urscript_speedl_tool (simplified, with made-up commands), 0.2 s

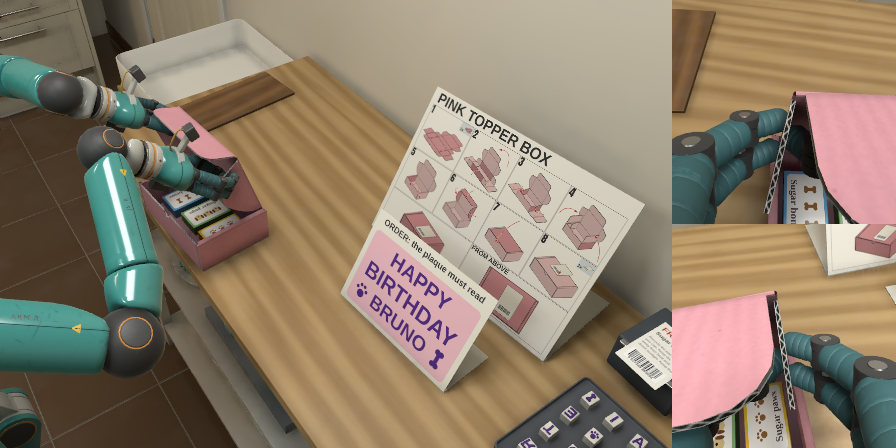R -194 741 881, 67 61 42, 51 3 -86, 0, tips 0 -7 144, 12 6 145, -12 8 146. L -312 739 1049, 64 60 48, 61 -2 -79, 0, tips 0 7 143, 12 -5 145, -12 -9 146. Base. Camera 912, 0 69 72, 100 0 0

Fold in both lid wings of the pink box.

right: speedl(in_tool([-0.104, 0.004, -0.019, -0.01, 0.91, 0.16]), a=5)
right: rq_move(255)
right: set_thumb([0.000, 0.000, 0.000])
right: set_index([0.000, 0.000, 0.000])
right: set_middle([0.000, 0.005, 0.008])
left: speedl(in_tool([-0.103, -0.001, -0.023, 0.02, 0.91, -0.14]), a=5)
left: rq_move(255)
left: set_thumb([0.000, 0.000, 0.000])
left: set_index([0.000, 0.000, 0.000])
left: set_middle([0.000, 0.000, 0.000])
set_base([0.000, 0.000, 0.00])
